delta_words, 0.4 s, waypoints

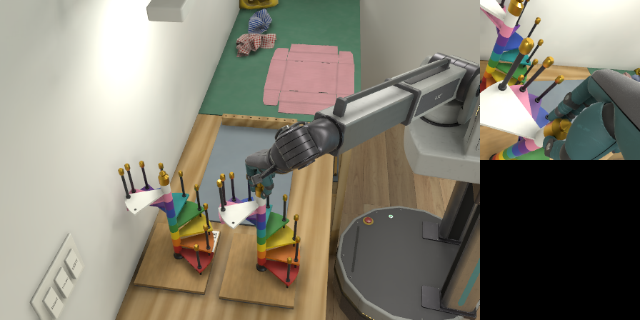R 13 819 805, -1 100 0, -53 0 85, 18, tips 15 29 122, 24 60 122, 6 63 123, -8 28 65, -17 31 56. Base. Camera 1966, -3 67 74, 100 4 0

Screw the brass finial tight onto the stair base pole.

R right 1 near 1 ccw 28 open 3t500498500i500502500m500502500r500500500l500500500 B500500500
